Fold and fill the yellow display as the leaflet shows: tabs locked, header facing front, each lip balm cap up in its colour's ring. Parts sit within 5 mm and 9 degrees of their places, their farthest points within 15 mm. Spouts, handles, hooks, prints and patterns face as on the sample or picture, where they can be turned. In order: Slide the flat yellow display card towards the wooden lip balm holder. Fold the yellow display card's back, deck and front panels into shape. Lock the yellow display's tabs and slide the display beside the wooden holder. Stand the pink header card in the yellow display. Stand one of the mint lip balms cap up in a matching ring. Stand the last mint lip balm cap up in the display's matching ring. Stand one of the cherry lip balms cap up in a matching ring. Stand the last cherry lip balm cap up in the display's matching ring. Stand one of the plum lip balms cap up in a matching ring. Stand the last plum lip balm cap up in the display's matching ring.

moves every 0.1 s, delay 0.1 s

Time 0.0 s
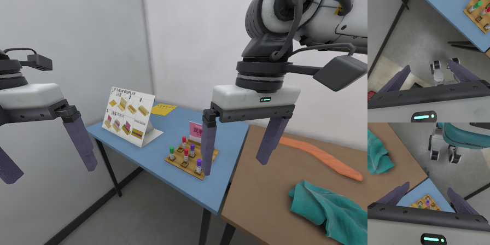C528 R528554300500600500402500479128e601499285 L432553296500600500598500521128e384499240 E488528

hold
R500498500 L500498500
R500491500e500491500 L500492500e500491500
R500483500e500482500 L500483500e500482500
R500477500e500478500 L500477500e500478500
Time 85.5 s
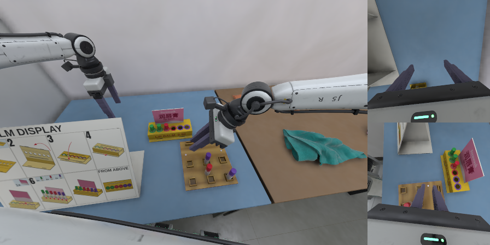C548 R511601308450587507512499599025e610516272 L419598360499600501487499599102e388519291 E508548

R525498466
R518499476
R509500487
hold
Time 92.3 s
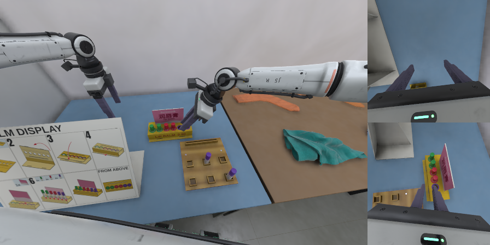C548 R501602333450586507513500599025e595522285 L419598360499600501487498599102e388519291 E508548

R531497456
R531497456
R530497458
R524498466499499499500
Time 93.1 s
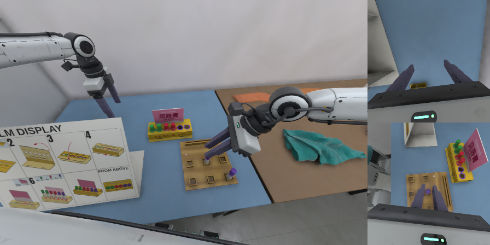C548 R521600306450587506512500599025e616518266 L419598360499600501487498599102e388519292 E508548

hold
R500507501
R501514501e499504503
R501518500e498504504
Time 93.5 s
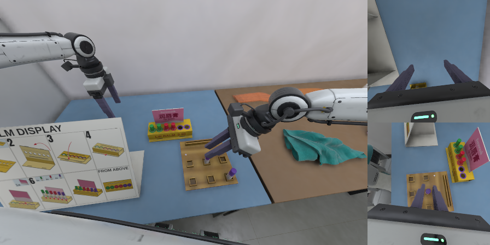C548 R521602306451587506512500599025e616519267 L419598360499600502487498599102e388519292 E508548

R500519500e499506504
R500518500e499507504
R500515500e498507504
R501509500e499503502
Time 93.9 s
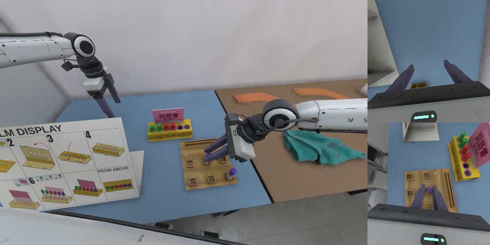C548 R521610306451587506512500599025e615522269 L419598360499600501487498599102e388519291 E508548

hold
hold
R500499500500500500491
hold
hold
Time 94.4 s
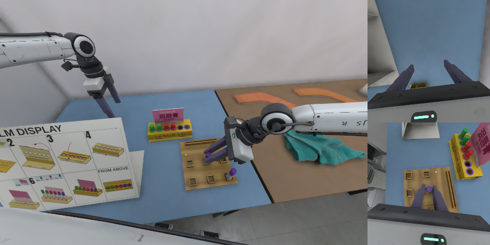C548 R521611306451587506512500599025e615522269 L419598360499600502487498599102e388519291 E508548

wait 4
R500500500500500500497
hold
hold
R499488500
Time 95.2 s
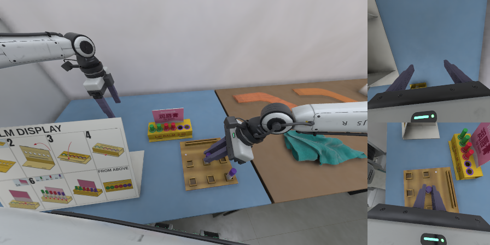C548 R521611306451587506512500599018e615522269 L419598360499600501487498599102e388519291 E508548

R498476502
R491471512
R483474525
R476485535
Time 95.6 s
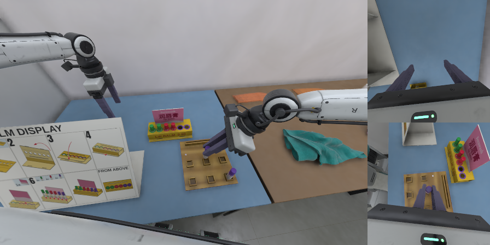C548 R517600311451587506512500599018e612518271 L419598360499600502487498599102e388519292 E508548

R471497541
R469503544
R469503545e460508528
R470502545
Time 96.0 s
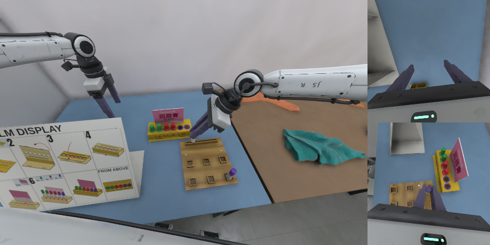C548 R505600330451587505512501599018e596521284 L419598360499600502487498599102e388518291 E508548

R471502543
R476502535
R483502525
R492501513
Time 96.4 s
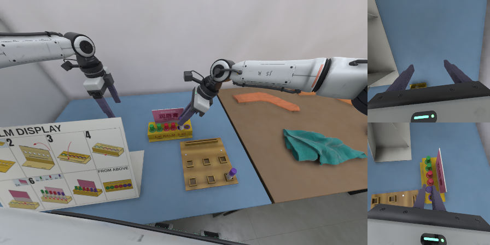C548 R494600345451587505512501599018e581526291 L419597360499600502487498599102e388518291 E508548

hold
R501500501
R501500501501501500500
hold
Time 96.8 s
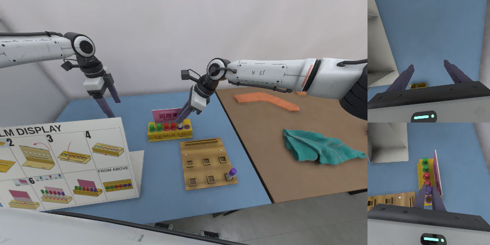C548 R493601346451587506512500599018e580526292 L419597360499600502487498599102e388518291 E508548

hold
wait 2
R501503500
R501507501
R500509501
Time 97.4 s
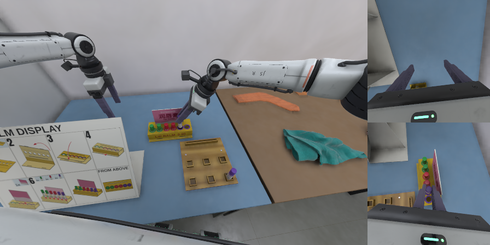C548 R494602346451587506513500599018e581527292 L419597360499600502487498599102e388519291 E508548

R500510500
R501514500
R501518500
R500518500
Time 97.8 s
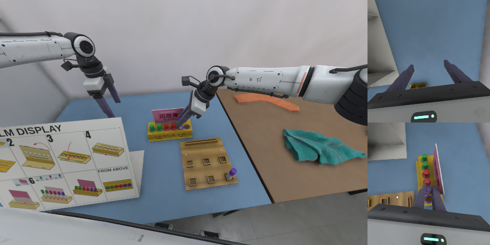C548 R494608346451587506512500599018e580530292 L419597360499600502487498599102e388519291 E508548

R500515499500500500507
R500509500
hold
R500500500
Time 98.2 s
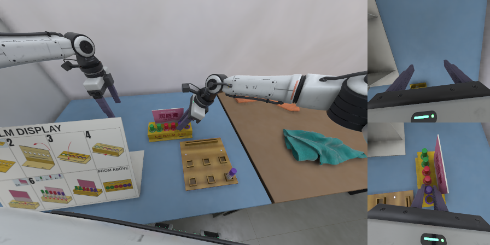C548 R494612346451587506512500599025e580533292 L419597360499600502487498599102e388518291 E508548

hold
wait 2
R507492499
R516483497
R525478489
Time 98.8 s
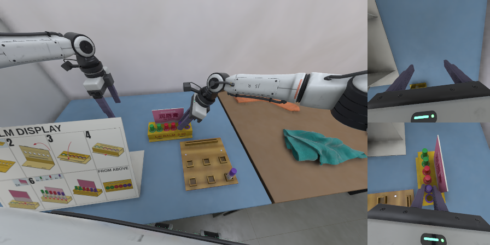C548 R497609346451587507513500599025e583530291 L419598360499600501487498599102e388518291 E508548

R531479479
R532486469e539482479
R531494461e539485476
R530498458e539490473
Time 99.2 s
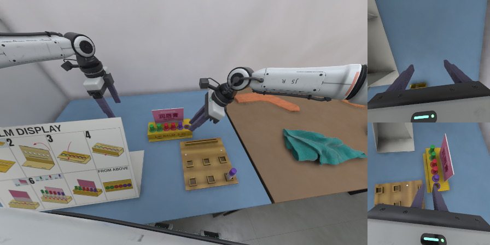C548 R511602333451587507513499599025e600523282 L419597360499600501487498599102e388519291 E508548

R530498458e535492472
R530498458e534493469
R530498457e533495466
R530498457499499500500e532498463
